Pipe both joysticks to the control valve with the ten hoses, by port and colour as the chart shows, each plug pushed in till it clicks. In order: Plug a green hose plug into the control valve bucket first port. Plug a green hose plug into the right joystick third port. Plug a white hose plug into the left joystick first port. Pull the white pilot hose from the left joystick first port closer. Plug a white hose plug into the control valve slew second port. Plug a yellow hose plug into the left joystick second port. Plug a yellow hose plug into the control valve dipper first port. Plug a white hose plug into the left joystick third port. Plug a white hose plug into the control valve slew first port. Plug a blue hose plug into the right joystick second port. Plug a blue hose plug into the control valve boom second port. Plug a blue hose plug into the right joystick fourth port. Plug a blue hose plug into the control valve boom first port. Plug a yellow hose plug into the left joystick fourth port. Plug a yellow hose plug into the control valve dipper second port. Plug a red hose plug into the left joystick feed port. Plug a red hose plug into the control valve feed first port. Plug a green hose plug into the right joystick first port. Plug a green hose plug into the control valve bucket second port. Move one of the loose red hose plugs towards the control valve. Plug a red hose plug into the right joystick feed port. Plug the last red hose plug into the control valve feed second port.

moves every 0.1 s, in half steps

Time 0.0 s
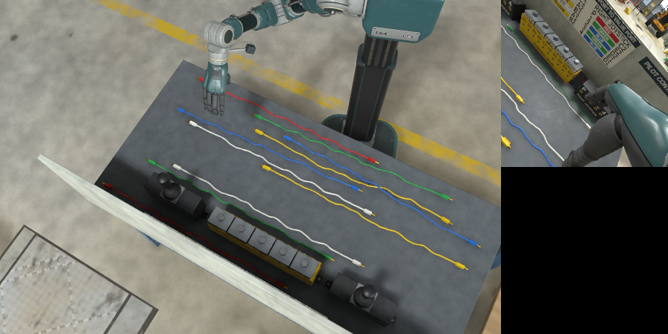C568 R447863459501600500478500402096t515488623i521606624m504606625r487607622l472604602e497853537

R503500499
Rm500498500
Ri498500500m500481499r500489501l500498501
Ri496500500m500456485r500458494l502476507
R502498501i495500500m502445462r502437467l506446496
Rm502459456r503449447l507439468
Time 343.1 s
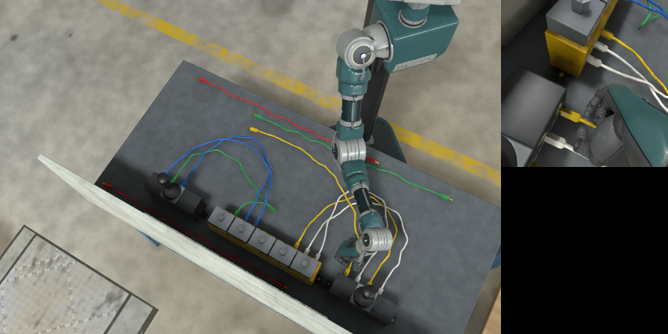C568 R549933330518590460419537546006t518532606i518562608m507544574r490541564l478540558e548889420

Rr500500502
Rl501500501
Rt500504500i500495500r500499501l501499501
Rt500505500r500499501
Ri501495499
Ri501494499
Ri501495500
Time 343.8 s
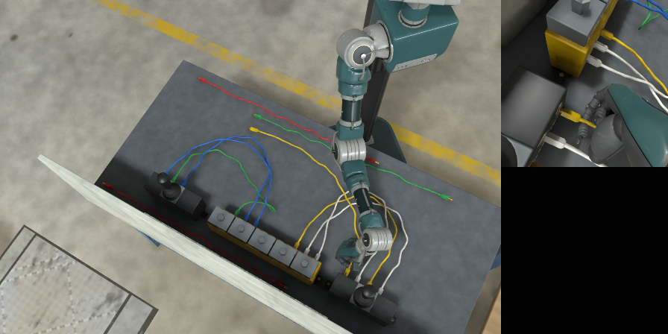C568 R549933330518590460419537546000t518537606i519556608m507544574r490540566l479539559e548889420

Rt500501500i500495500
Rt500503500i501495499
Rt500504500i501494499
Rt500502499i500499499
Rt501509495i501491494m500500499r500500499l500500499
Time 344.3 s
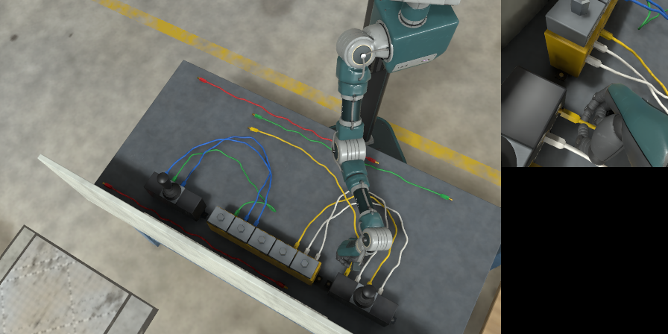C568 R549933331518590459419537546000t517536607i519554609m507544574r490540566l479539559e548889420

Rt502518488i503483487m500500497r500500497l500500498
Rt504525482i506476481l501500497
Rm500500497r500500497
Rm500500497r500500497l501501497
Rm500500497r500500497
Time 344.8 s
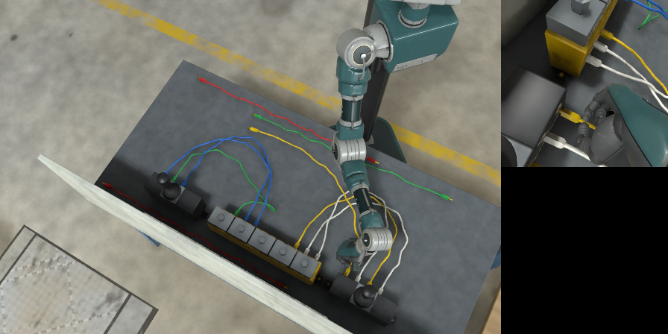C568 R549933330518590459419537546000t518538606i519553608m507544569r490540562l479539555e548889420

Rm500500497r500500497l500500498
Rm500500497r500500497l500500498
Rm500500497l500500498
Rm500500497r500501498l500501498
Rm500500497r500501498
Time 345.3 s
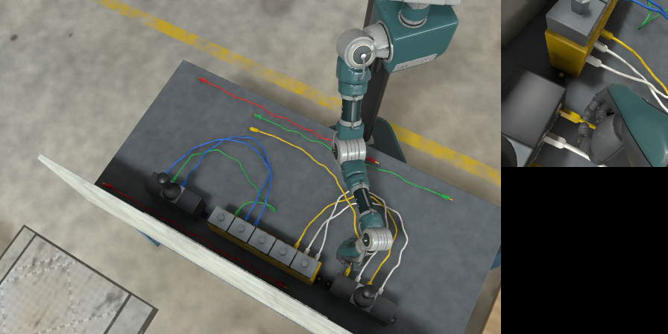C568 R549933330518590460419537546000t518538606i519553608m507544564r490540558l479540552e548889420

Rm500501498l500501499
Rr500501499l500501499
hold
R502496501r499501499l500501499
R500494500502500501500r499501499
R501492498r499501499
R499492497r500501499
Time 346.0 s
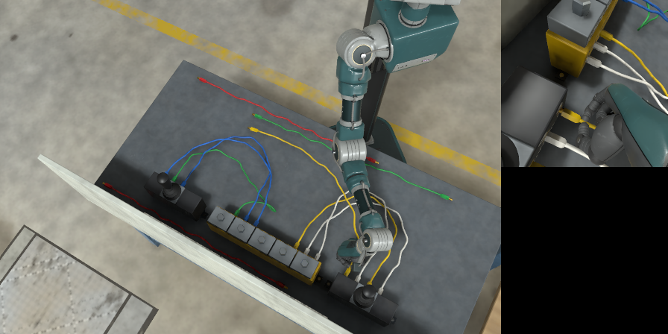C568 R549932330518590460419536546000t518538606i519553608m507545563r490542556l478542551e549888419

R495492496r500501500
R493494491
R490496487
R489496485
R489496485
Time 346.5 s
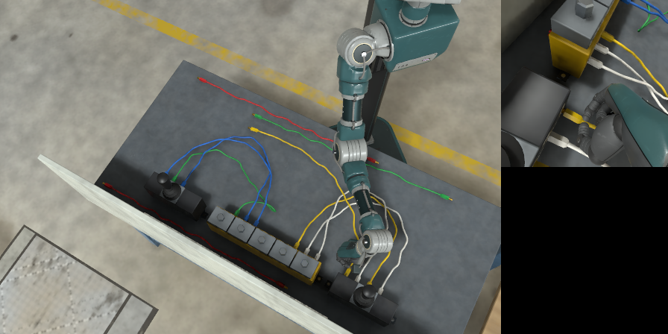C568 R549932329518590461419536546000t518538606i519553608m507545563r490543556l478542551e549887418

hold
hold
R488492486
R487492484
R490492483
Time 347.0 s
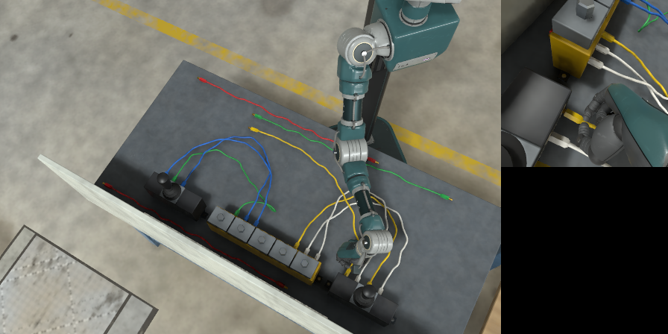C568 R549932329518590461419536546000t518538606i519553608m507545563r490543556l478542551e549887417

R491496481
R488498482
R485500483
R483498484
R480496485
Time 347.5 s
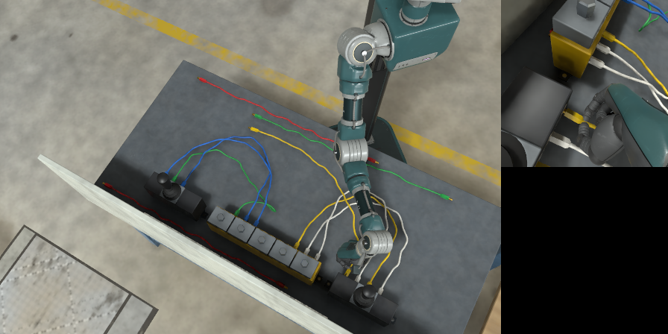C568 R549932328518590460419536546000t518538606i519553608m507545563r490543556l478542551e549887417

R483492484
R490490487
R491490485
R491494485
R491494485
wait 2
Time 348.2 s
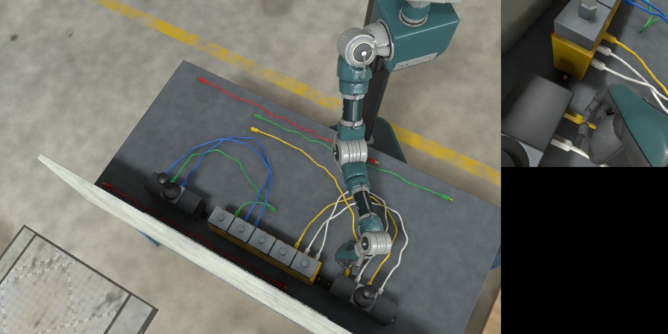C568 R548932328518590461419536546000t518538606i519553608m507545563r490543556l478542551e549886417

Re508492492
Re531496494
Re548496494
Re555492493
Re556486491
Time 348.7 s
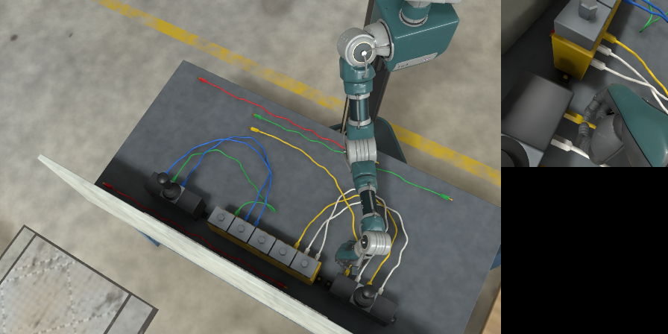C568 R548932328518590461419537546000t518538606i519553608m507545563r490543556l478542551e558887418

Re554482490
Re553480488
Re554476486
Re550470484
Re546466483
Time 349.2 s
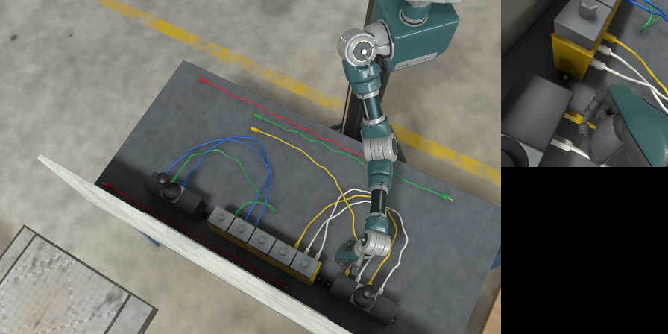C568 R548932328519590461419537546000t517538606i519553608m507545563r490543556l478542551e573883417

R490494487e545462480
Re542460478
Re538456477
Re534454475
R490494487e528454475
